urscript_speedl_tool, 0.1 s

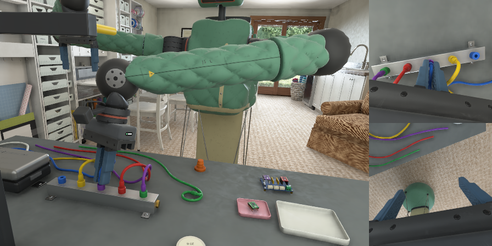R -348 58 810, 0 100 0, -94 0 33, 110. L -165 260 448, -15 97 -22, -82 0 57, 8. Camera 316, 1 28 96, 100 -4 0

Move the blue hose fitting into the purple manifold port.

speedl(in_tool([0.000, 0.000, 0.000, 0.00, 0.00, 0.00]), a=5) # right
rq_move(0) # right
speedl(in_tool([0.000, 0.000, 0.000, 0.00, 0.00, 0.00]), a=5) # left
rq_move(201) # left
